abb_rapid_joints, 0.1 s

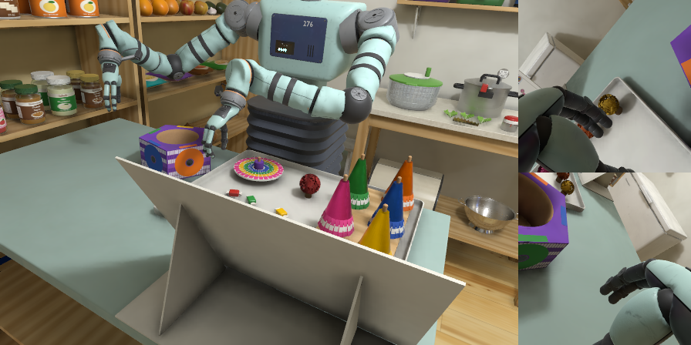R joints 24 46 8 94 99 -106 4, 487 -383 155, -1 0 -100, 79 62 -1, 66, tips 13 0 105, 18 78 106, 3 78 106. L joints 57 19 -57 96 58 -113 107, 492 -8 110, 1 3 -100, -100 0 -1, 46, tips 13 -10 105, 18 -69 105, 3 -68 105. Torso joints 331. Base. Camera 1159 483 470, -78 -43 -45, -50 86 6
T_ROB_R: MoveAbsJ [24.2,45.9,8.4,93.9,99.3,-106.4,4.5], vmax, fine, tool0;
T_ROB_R: g_MoveTo 65.8;
T_ROB_R: Set_thumb [12.8,-0.3,104.9];
T_ROB_R: Set_index [18.2,78.0,105.6];
T_ROB_R: Set_middle [3.2,78.3,105.8];
T_ROB_L: MoveAbsJ [57.3,19.2,-56.7,95.9,57.9,-113.1,107.3], vmax, fine, tool0;
T_ROB_L: g_MoveTo 46.5;
T_ROB_L: Set_thumb [12.8,-9.6,104.7];
T_ROB_L: Set_index [18.1,-68.8,105.5];
T_ROB_L: Set_middle [3.1,-68.4,105.4];
Set_torso [330.6];
Set_base [0.0,0.0,0.0];

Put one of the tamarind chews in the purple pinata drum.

T_ROB_R: Set_thumb [13.0,0.2,104.7];
T_ROB_R: Set_index [18.1,78.2,105.5];
T_ROB_R: Set_middle [3.3,78.5,105.8];
T_ROB_L: MoveAbsJ [53.4,22.3,-55.2,95.7,55.8,-113.8,112.3], vmax, fine, tool0;
T_ROB_L: g_MoveTo 47.0;
T_ROB_L: Set_thumb [12.9,-9.6,104.7];
T_ROB_L: Set_index [18.1,-69.3,105.1];
T_ROB_L: Set_middle [3.2,-68.5,105.4];
